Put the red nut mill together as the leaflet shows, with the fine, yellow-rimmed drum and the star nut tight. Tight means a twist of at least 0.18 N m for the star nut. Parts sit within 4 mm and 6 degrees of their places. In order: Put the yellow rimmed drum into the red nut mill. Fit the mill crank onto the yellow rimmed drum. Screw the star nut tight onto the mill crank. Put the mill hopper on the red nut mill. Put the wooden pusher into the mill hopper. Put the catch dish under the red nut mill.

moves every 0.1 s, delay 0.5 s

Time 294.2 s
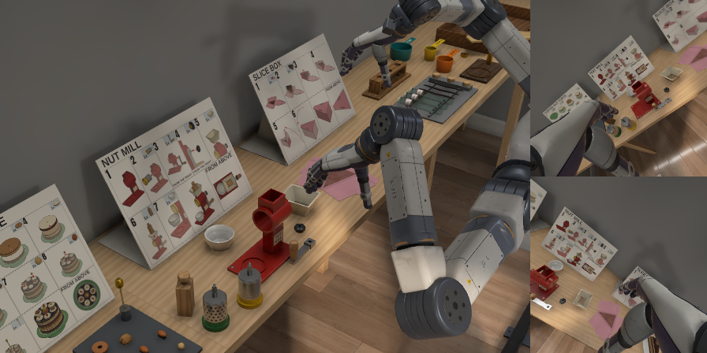C533 R560665619500600500420500560096t515488623i521606624m504606625r487607622l472604602e636642661 L538689531500600500580500440096t515512623i521394624m504394625r487393622l472396602e568696456

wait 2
Li501500500r500511501l500502501
Li502500500m501500500r500542494l502524507
Li502500500m502500500r502563467l506554496
Lr503549448l507560468
Ll505536455
Ll501509466
Ll500499485
Lr500499495
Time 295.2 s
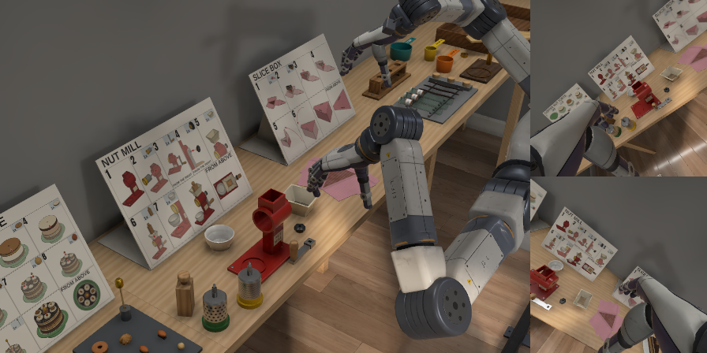C533 R560665619500600500420500560096t515488623i521606624m504606625r487607622l472604602e636642661 L538689531500600500580500440096t515512623i523395624m505394625r487425619l473413608e568696456

Ll500500497
Ri501500500r500489501l500498501
Ri502500500m501500500r500458494l502476507
Rm502500500r502437467l506446496
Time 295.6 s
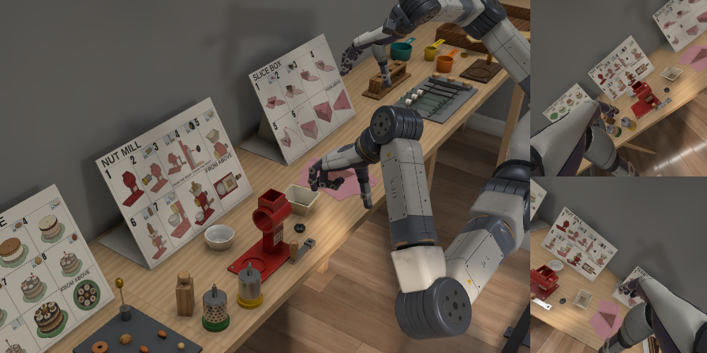C533 R560665619500600500420500560096t515488623i521606624m504606625r487607622l472604602e636642661 L538689531500600500580500440096t515512623i523394624m506394625r490461571l479462563e568696456

Rm502500500r503451448l507440468
Ri501500500l505464455
Rl501491466
Rl500501485
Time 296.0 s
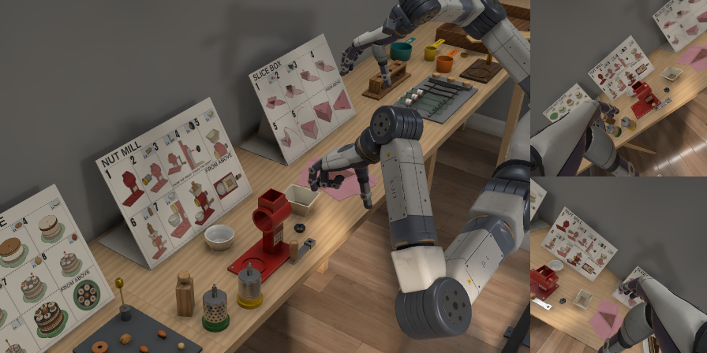C533 R560665619500600500420500560096t515488623i522605624m504606625r487598623l472602604e636642661 L538689531500600500580500440096t515512623i523394624m506394625r490460566l478461559e568696456

Rr500501495
Rl500500497 B500502500
B500509500
B500517500
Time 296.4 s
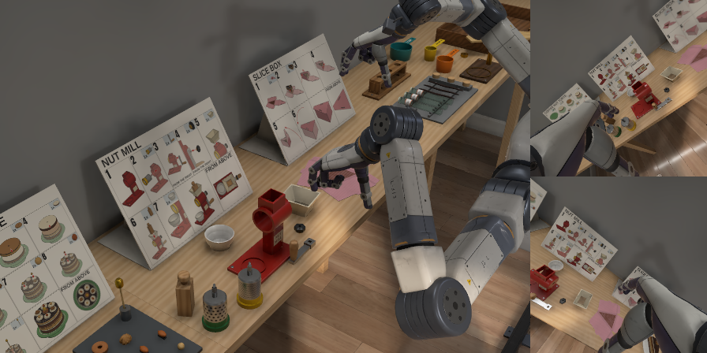C533 R560665619500600500420500560096t515488623i523605624m506606625r490539572l479538569e636642661 L538689531500600500580500440096t515512623i523394624m506394625r490460566l478461559e568696456

B500526500
B500535500
B500542501
B500549501
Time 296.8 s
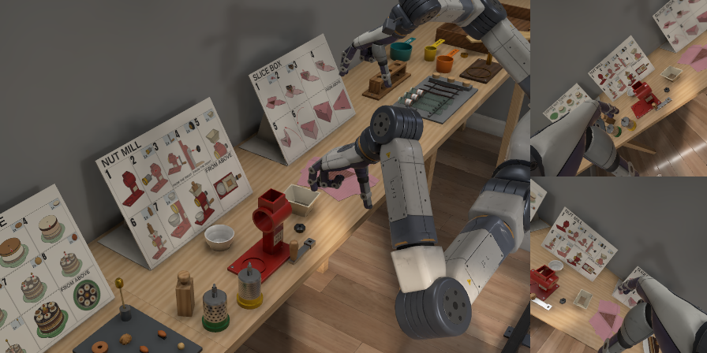C533 R560665619500600500420500560096t515488623i524605624m506606625r490540566l478539560e636642661 L538689531500600500580500440096t515512623i523394624m506394625r490460566l478461559e568696456

B500554500
B500560500
B500563501
B500567501
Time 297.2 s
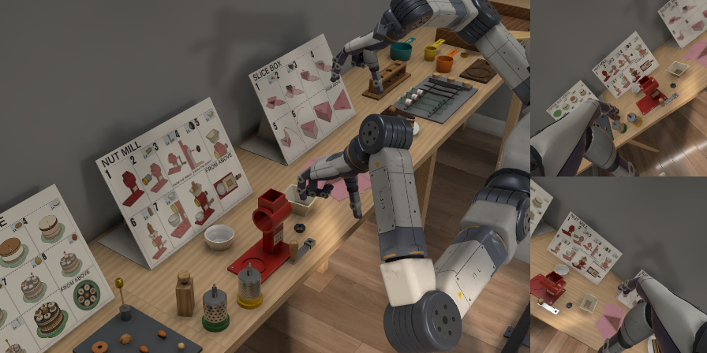C533 R552665609500600500420500560096t515488623i524605624m506606625r490540566l478539559e630642652 L530689521500600500580500440096t515512623i523394624m506394625r490460566l478461559e562696447

B500569500
B500569500
B500570501
B500568501
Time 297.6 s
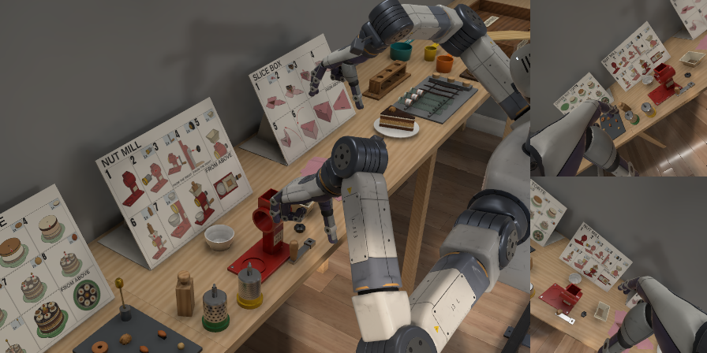C533 R538665589500600500420500560096t515488623i524605624m506606625r490540566l478539559e616642633 L516689501500600500580500441096t515512623i523394624m506394625r490460566l478461559e548696428

B500566500
B500563500
B500558501
B500553501
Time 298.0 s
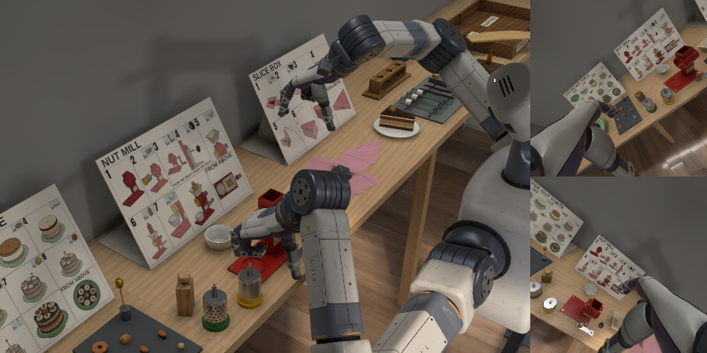C533 R519665564500600500420500559096t515488623i524605624m506606625r490540566l478539559e598642609 L498689476500600500581500441096t515512623i523394624m506394625r490460566l478461559e530696404

B500547500
B500539500
B500532500
B500524500
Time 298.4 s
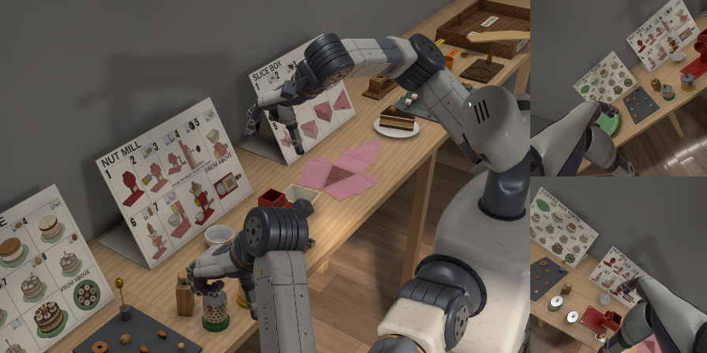C533 R502665541500600500420500559096t515488623i524605624m506606625r490540566l478539559e580642586 L481689453500600500581500441096t515512623i523394624m506394625r490460566l478461559e513696381

B500516500
hold
hold
hold
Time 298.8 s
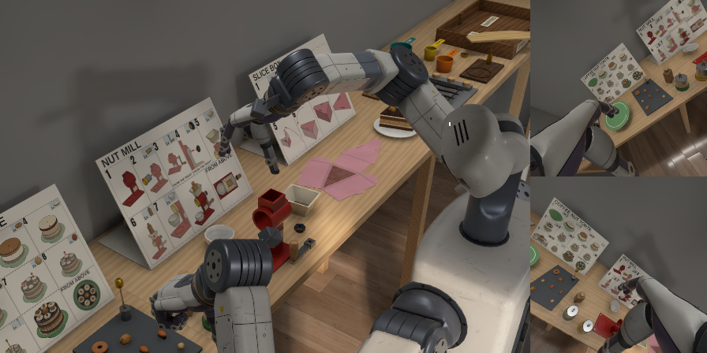C533 R490665525500600500419500559096t515488623i524605624m506606625r490540566l478539559e568642569 L469689437501600500581500441096t515512623i523394624m506394625r490460566l478461559e501696364

hold
hold
hold
hold
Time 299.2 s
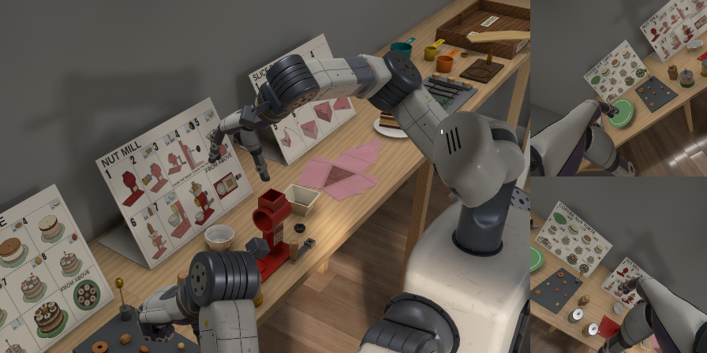C533 R487665520500600500419500559096t515488623i524605624m506606625r490540566l478539559e563642563 L466690432501600500581500441096t515512623i523394624m506394625r490460566l478461559e497696357

R501501500499500500500
R501502498496500500500
R500503494492500500500e502502504
R500504490489500501500e504502506
